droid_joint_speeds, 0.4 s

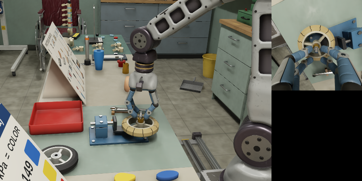R joints 41 2 126 0 51 -21, 607 -245 88, 0 0 -100, 94 -34 0, 20, tips 19 -18 147, 18 18 147, -18 18 146, -18 -18 147. Torso joints 219. Camera 805 630 551, -18 -90 -39, -98 18 4

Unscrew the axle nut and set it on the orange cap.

[-0.02, -0.08, 0.09, -0.01, -0.02, 2.14, 0.84, 0.000, 0.000, 0.000, 0.000, 0.000, 0.000, 0.000, 0.000, 0.000, 0.000, 0.000, 0.000, 0.000]
